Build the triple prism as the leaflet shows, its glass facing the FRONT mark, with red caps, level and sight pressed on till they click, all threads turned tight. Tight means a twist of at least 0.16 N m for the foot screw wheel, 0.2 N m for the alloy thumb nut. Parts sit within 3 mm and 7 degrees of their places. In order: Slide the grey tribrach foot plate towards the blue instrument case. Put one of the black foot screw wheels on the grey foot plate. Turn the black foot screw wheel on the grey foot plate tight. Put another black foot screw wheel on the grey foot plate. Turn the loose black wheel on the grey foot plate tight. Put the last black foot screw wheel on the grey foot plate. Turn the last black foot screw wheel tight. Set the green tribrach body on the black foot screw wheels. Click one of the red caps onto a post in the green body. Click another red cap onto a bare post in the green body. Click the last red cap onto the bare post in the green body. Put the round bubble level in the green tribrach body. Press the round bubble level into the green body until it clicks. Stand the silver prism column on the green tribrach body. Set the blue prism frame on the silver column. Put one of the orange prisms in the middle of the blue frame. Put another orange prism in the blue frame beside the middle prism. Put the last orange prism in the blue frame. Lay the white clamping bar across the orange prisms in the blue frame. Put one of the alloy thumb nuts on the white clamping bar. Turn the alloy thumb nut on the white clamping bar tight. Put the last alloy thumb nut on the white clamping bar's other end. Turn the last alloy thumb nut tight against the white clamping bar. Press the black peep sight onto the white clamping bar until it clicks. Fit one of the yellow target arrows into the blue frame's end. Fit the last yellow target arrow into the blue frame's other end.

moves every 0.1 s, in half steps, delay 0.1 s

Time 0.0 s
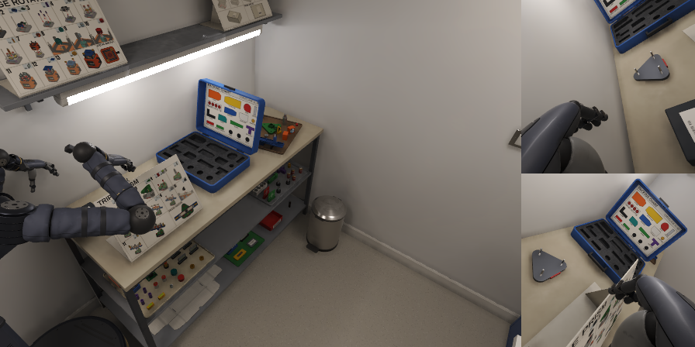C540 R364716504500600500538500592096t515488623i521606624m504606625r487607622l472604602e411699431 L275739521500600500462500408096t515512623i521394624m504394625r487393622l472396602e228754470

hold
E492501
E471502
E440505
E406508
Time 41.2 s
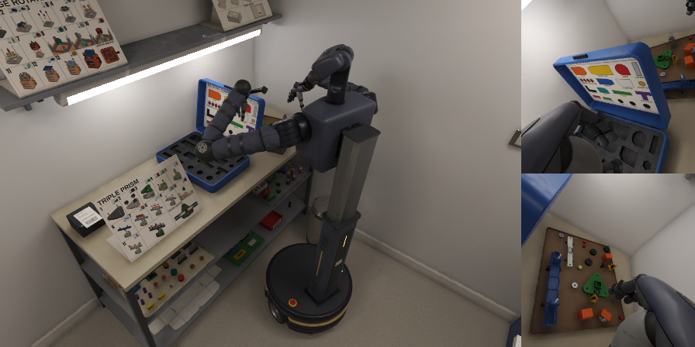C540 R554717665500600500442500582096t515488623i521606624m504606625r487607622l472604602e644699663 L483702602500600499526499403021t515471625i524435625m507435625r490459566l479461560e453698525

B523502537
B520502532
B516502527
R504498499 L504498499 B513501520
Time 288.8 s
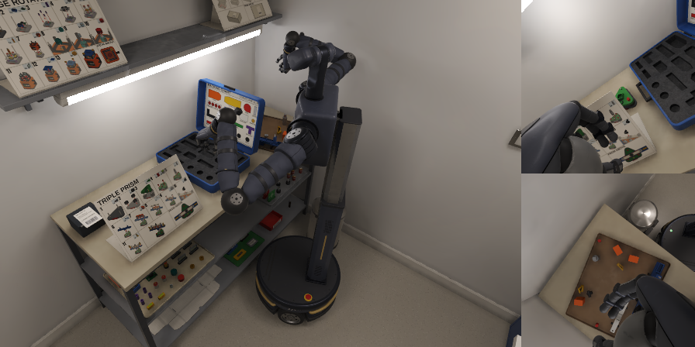C540 R542682719444552565551583477030t514525624i524569625m506569625r490541566l479539560e625660676 L455701536500600500582499443021t515471625i524435625m507435625r490459566l479461560e482698456

R497500498 L499500497 B500500467
B500500475
B500500484
R498500499 L502500496 B500500492
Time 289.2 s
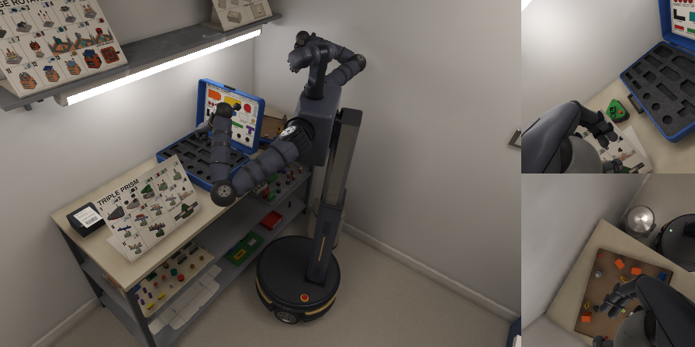C540 R554682721449552569549583473030t514525624i524569625m506569625r490541566l479539560e634660672 L454701545500600500578500437021t515471625i524435625m507435625r490459566l479461560e474698463

hold
L499500497
hold
hold
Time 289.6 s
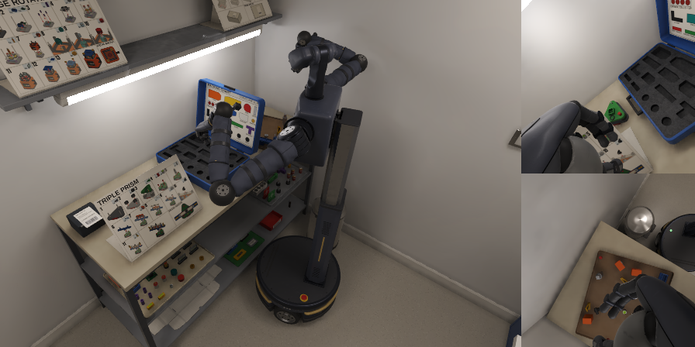C540 R555682721450552569549583473030t514525624i524569625m506569625r490541566l479539560e635660671 L454701545500600500577500437021t515471625i524435625m507435625r490459566l479461560e474698463

hold
R502518505494500495500
R503540512487498489500
R507570521477496482500
R511594528469496476500
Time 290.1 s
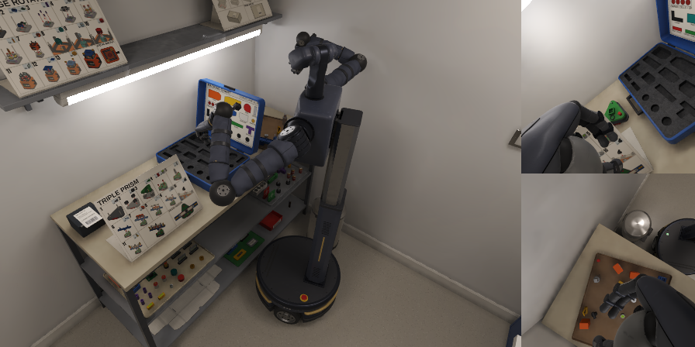C540 R555688722452559565553579468030t514525624i524569625m506569625r490541566l479539560e633659673 L454701545500600500577500437021t515471625i524435625m507435625r490459566l479461560e474698463

R515608529466496474500
R517610528468496474500e464508534
R519600525472498475500e461512534
R518590522475498479500e459514534
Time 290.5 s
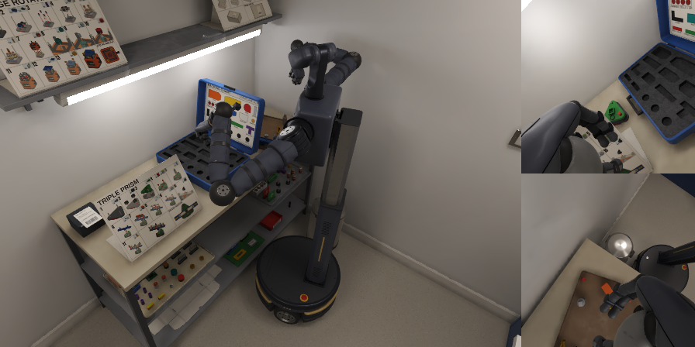C540 R559712728464581547567557454030t514525624i524569625m506569625r490541566l479539560e625660680 L454701545500600500577500437021t515471625i524435625m507435625r490459566l479461560e474698463

R520596523476498477500
R521604526476498475500
R519594525479498479500
R516578521482500482500
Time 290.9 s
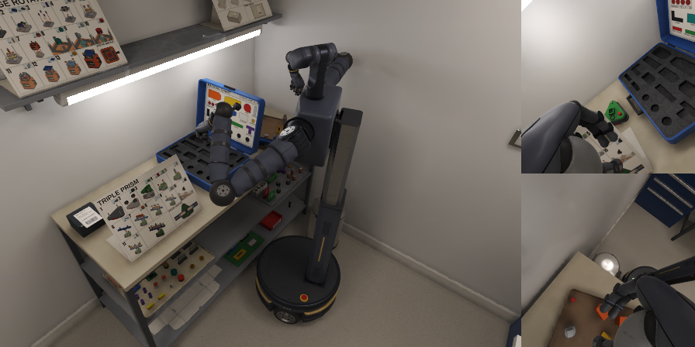C540 R564733732478593531576536446030t514525624i524569625m506569625r490541566l479539560e615665688 L454701545500600500577500437021t515471625i524435625m507435625r490459566l479461560e474698463

R519574520486500482500
R522580519487500480500
R520580519487500480500
R515580519489500481500
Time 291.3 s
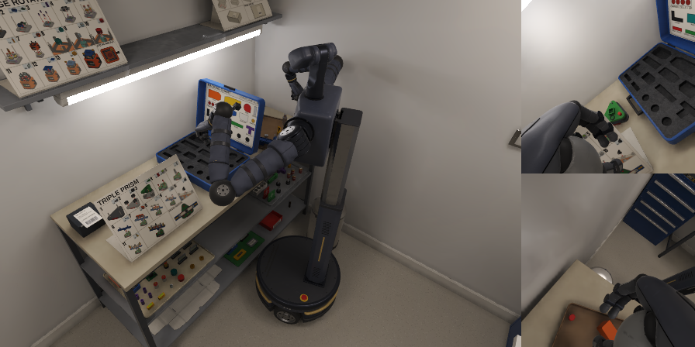C540 R569751736491598519580519443030t514525624i524569625m506569625r490541566l479539560e604672693 L454701545500600500577500437021t515471625i524435625m507435625r490459566l479461560e474698463

R512576517492500480500
R510576512494500481500
R507582508494500481500
R505588507494498479500
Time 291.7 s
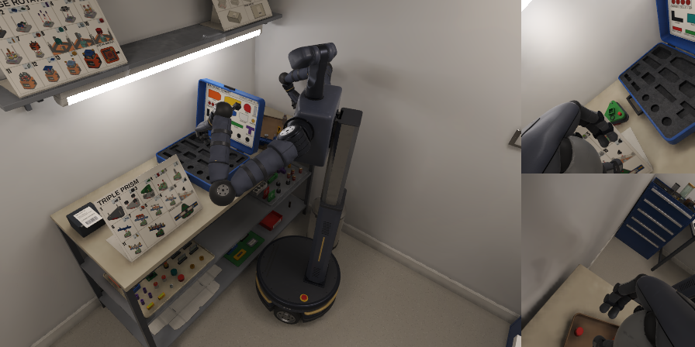C540 R572768739505599512581504442030t514525624i524569625m506569625r490541566l479539560e592684696 L454701545500600500577500437021t515471625i524435625m507435625r490459566l479461560e474698463

R501574503497498483500
R497554501499498488500
R500526500499500493500
R501508498
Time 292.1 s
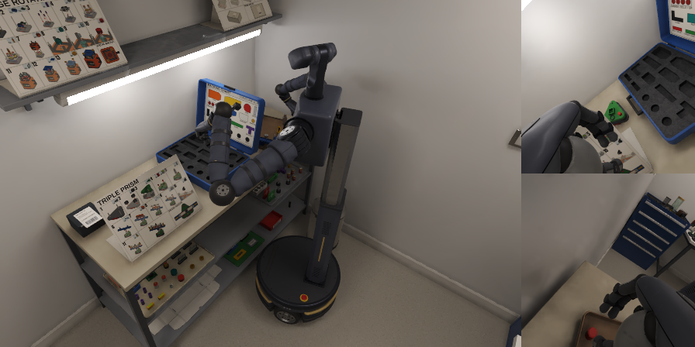C540 R572781740515598510582493443030t514525624i524569625m506569625r490541566l479539560e583694696 L454701545500600500577500437021t515471625i524435625m507435625r490459566l479461560e474698463

hold
hold
R499518502503498499500
R499538502t501500500m500499500
